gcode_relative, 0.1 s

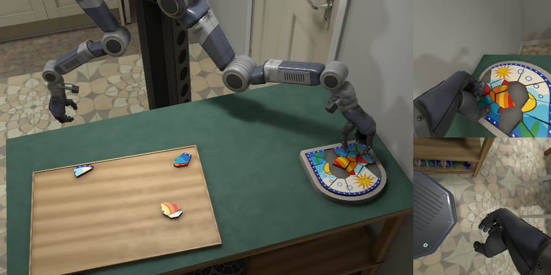R 171 -294 545, -56 0 -83, 83 0 -56, 32, tips 15 23 124, 21 70 125, 4 70 125, -12 70 122, -28 73 109. L 120 828 873, 18 1 -98, 3 -100 0, 22, tips 15 -21 124, 16 -73 125, 7 -43 74, -10 -40 66, -21 -39 59. Base. Camera 1174 929 1984, -59 -34 -74, -49 87 -2

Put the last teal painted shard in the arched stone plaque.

T2 G91 G1 X7.5 Y-11.5 Z3.5 A0.0 B0.0 C-3.7 S23.5
